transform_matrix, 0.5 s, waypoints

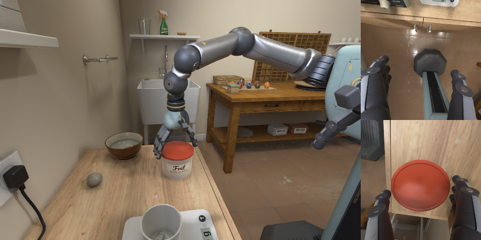R 653 -168 97, -1 -1 -100, 97 26 -1, 126, tips 0 -75 145, 23 73 147, 0 75 146, -23 73 147. L 393 182 249, 0 0 -100, 0 -100 0, 126, tips 0 76 145, 23 -74 147, 0 -74 147, -23 -74 147. Camera 717 367 413, -13 -92 -36, -99 14 1
right matrix: -0.256 0.967 -0.010 0.653 0.967 0.256 -0.005 -0.168 -0.002 -0.011 -1.000 0.097; gripper: 0.126; thumb: 0.000 -0.075 0.145; index: 0.023 0.073 0.147; middle: 0.000 0.075 0.146; ring: -0.023 0.073 0.147
left matrix: 1.000 0.000 -0.002 0.393 0.000 -1.000 -0.001 0.182 -0.002 0.001 -1.000 0.249; gripper: 0.126; thumb: 0.000 0.076 0.145; index: 0.023 -0.074 0.147; middle: 0.000 -0.074 0.147; ring: -0.023 -0.074 0.147

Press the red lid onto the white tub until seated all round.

right matrix: -0.256 0.967 -0.010 0.650 0.967 0.256 -0.005 -0.168 -0.002 -0.011 -1.000 0.111; index: 0.023 0.074 0.146; middle: 0.000 0.074 0.146
left matrix: 1.000 0.000 -0.001 0.393 0.000 -1.000 -0.001 0.181 -0.001 0.001 -1.000 0.249
